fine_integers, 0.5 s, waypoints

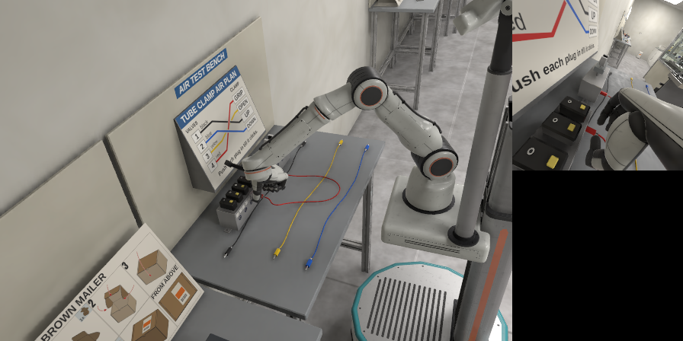R 642 121 58, 24 0 -97, -8 -100 -2, 13, tips 24 42 155, 24 92 157, 9 61 105, -14 58 91, -31 55 84. Base. Camera 26 1228 1122, 39 -70 -60, -91 -40 -13
64241,12120,5812,-31083,1226,-3828,1310,2429,4214,15473,2437,9185,15652,869,6123,10495,-1446,5777,9097,-3063,5535,8401,0,0,0

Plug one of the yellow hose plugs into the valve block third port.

56026,22953,7435,-29823,-7315,-3625,1336,2418,4153,15477,2428,9154,15622,863,6147,10559,-1443,5672,9404,-3026,5545,8401,-9,-3,0
